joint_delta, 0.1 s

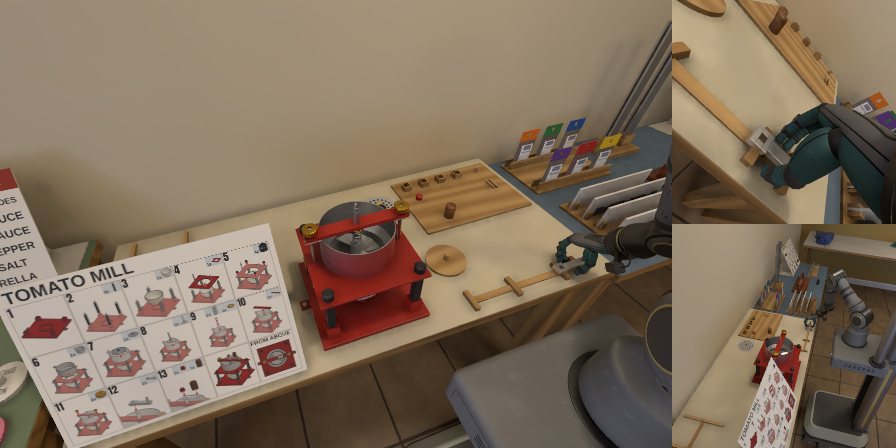R joints 31 48 -27 119 107 47 -145, 342 -265 801, 0 0 -100, 100 0 0, 30, tips 13 18 104, 18 61 105, 4 61 105. Torso joints 589. Base. Camera 41 370 1409, 71 -18 -68, -30 -95 -6

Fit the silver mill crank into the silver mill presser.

R500500500501501500499496t500506500i500496500m500495501
